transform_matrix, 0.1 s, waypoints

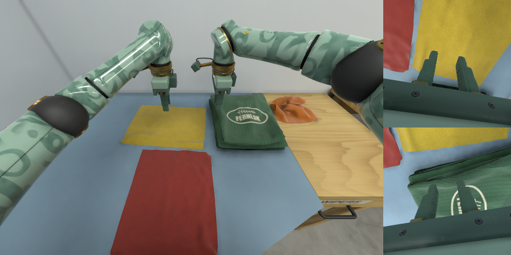R 619 -98 974, 1 -2 -100, 100 -1 1, 32. L 611 93 974, -1 0 -100, 100 0 -1, 32. Base. Head 0 46. Camera 183 0 1291, 70 0 -72, 0 -100 0
right matrix: 0.007 1.000 0.008 0.619 1.000 -0.007 -0.019 -0.098 -0.019 0.008 -1.000 0.974; gripper: 0.032
left matrix: 0.004 1.000 -0.011 0.611 1.000 -0.004 -0.003 0.093 -0.003 -0.011 -1.000 0.974; gripper: 0.032
base: 0.000 0.000 0.000
head: -0.001 0.798

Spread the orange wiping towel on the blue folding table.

right matrix: 0.007 1.000 0.011 0.619 1.000 -0.007 -0.019 -0.099 -0.019 0.011 -1.000 0.975
left matrix: 0.008 1.000 -0.005 0.610 1.000 -0.008 -0.004 0.094 -0.004 -0.005 -1.000 0.975
base: 0.000 -0.004 0.000
head: -0.001 0.794
